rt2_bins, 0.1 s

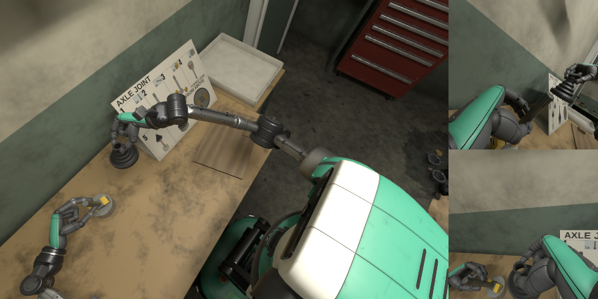R 618 89 272, 2 71 -71, 100 -1 2, 12, tips 15 27 124, 15 63 125, 6 45 62, -10 43 56, -22 42 51. L 602 262 138, -7 -96 -28, -94 16 -30, 12, tips 16 -31 124, 24 -59 124, 6 -58 125, -10 -43 56, -22 -42 51. Base. Camera 225 170 867, 23 -41 -88, -77 -63 9

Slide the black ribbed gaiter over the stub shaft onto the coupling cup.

0 128 128 128 128 128 128 255 128 128 128 128 128 128 128 128 128 128 128 128 128 128 128 131 127 128 129 134 128 255 128 128 128 128 128 128 128 128 128 128 128 128 128 128 128 128 128 128
